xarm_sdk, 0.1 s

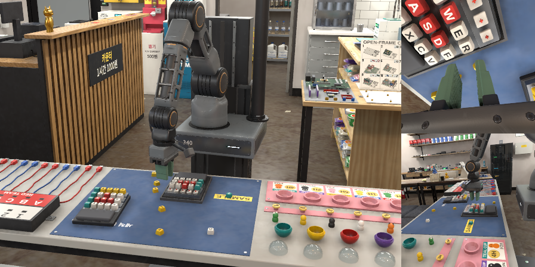R 419 -51 63, 0 0 -100, 99 -15 0, 22. Base. Camera 1700 434 651, -91 -26 -31, -28 96 0
arm.set_servo_cartesian([419.2, -50.7, 62.7, -180.0, -0.2, 81.2])
arm.set_gripper_position(202)
base.move(0.0, 0.0, 0.0)

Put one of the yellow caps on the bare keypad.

arm.set_servo_cartesian([388.4, -78.6, 58.8, -180.3, -0.1, 61.5])
arm.set_gripper_position(228)
base.move(-0.2, 0.0, 0.0)
